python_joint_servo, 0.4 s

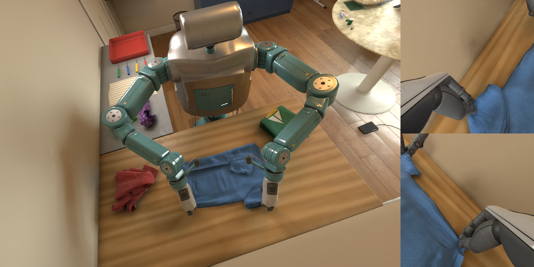R joints 105 36 -98 90 58 -54 54, 672 -154 20, 3 1 -100, 98 20 3, 0, tips 13 39 125, 21 48 125, 3 48 126. L joints 113 28 -109 83 65 -50 58, 690 126 31, 3 0 -100, -98 19 -3, 0, tips 16 -38 125, 22 -51 126, 4 -46 125. Torso joints 150. Base. Camera 859 -45 818, -55 -5 -83, 8 99 -12
right.servo_j([1.839, 0.634, -1.716, 1.572, 1.011, -0.950, 0.950])
right.gripper.move(0.000)
right.move_thumb(0.013, 0.039, 0.125)
right.move_index(0.021, 0.048, 0.125)
right.move_middle(0.003, 0.048, 0.126)
left.servo_j([1.980, 0.494, -1.900, 1.456, 1.126, -0.872, 1.020])
left.gripper.move(0.000)
left.move_thumb(0.016, -0.038, 0.125)
left.move_index(0.022, -0.051, 0.126)
left.move_middle(0.004, -0.046, 0.125)
torso.move(0.150)
base.move(0.000, 0.000, 0.000)

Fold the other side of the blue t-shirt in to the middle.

right.servo_j([1.837, 0.709, -1.703, 1.710, 0.868, -0.943, 1.066])
right.move_thumb(0.021, 0.080, 0.101)
right.move_index(0.018, 0.024, 0.111)
right.move_middle(0.006, 0.033, 0.117)
left.servo_j([2.072, 0.531, -1.907, 1.671, 0.980, -1.032, 1.327])
left.move_thumb(0.021, -0.080, 0.102)
left.move_index(0.017, -0.022, 0.110)
left.move_middle(0.006, -0.033, 0.117)
torso.move(0.151)
